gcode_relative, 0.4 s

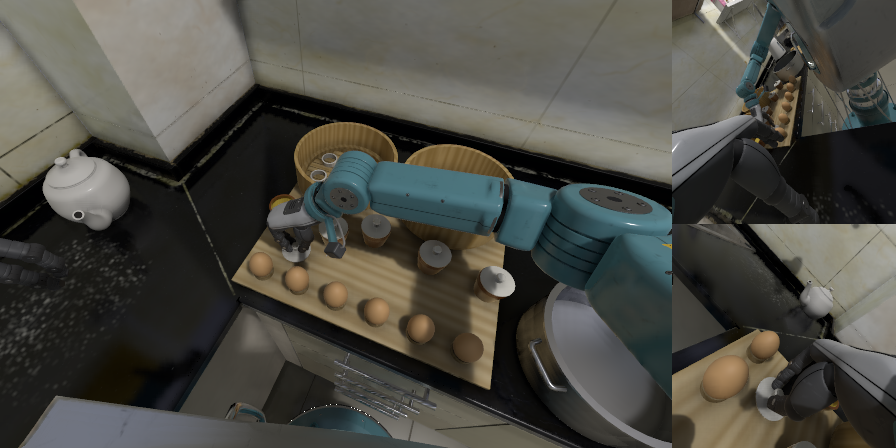R 444 125 34, 0 0 -100, 18 98 1, 9, tips 15 31 124, 21 55 126, 4 55 126. L 241 412 211, 1 0 -100, -37 93 -1, 96, tips 15 12 123, 21 -106 124, 4 -106 125. Base. Head 6 54. Camera 147 8 535, 58 6 -81, 11 -99 0

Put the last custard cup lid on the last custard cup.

T1 G91 G1 X0.0 Y0.0 Z4.0 A0.0 B0.0 C0.0 S0.0
T1 M100 (thumb) 0.9 11.1 -3.1
T1 M100 (index) -0.9 -3.5 -2.6
T1 M100 (middle) 0.5 0.3 -1.5
